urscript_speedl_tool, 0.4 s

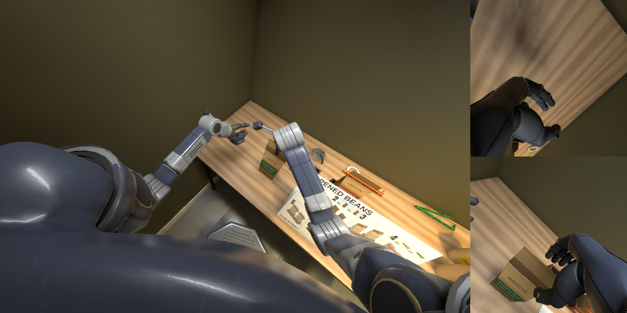R 189 551 356, 0 100 0, 51 0 86, 54, tips 15 12 124, 21 82 125, 4 82 125, -12 82 122, -27 85 109. L 50 604 494, 83 21 52, 19 -98 9, 31, tips 15 -24 125, 24 -70 126, 6 -70 125, -10 -40 66, -22 -39 59. Base. Head 17 61. Camera 1620, 0 87 49, 100 0 0

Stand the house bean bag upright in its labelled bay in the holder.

speedl(in_tool([0.009, 0.000, 0.106, 0.01, 0.00, -0.02]), a=5) # right
rq_move(111) # right
set_thumb([0.000, 0.000, 0.000]) # right
set_index([0.000, 0.000, 0.000]) # right
set_middle([0.000, 0.000, 0.000]) # right
set_ring([0.000, 0.000, 0.000]) # right
set_little([0.000, 0.000, 0.000]) # right
speedl(in_tool([0.000, 0.000, 0.000, 0.00, 0.00, 0.00]), a=5) # left
rq_move(170) # left
set_thumb([0.000, 0.000, 0.000]) # left
set_index([0.000, 0.000, 0.000]) # left
set_middle([0.000, 0.000, 0.000]) # left
set_ring([0.000, 0.000, 0.000]) # left
set_little([0.000, 0.000, 0.000]) # left
set_base([0.000, 0.000, 0.000])
set_head([0.00, 0.00])
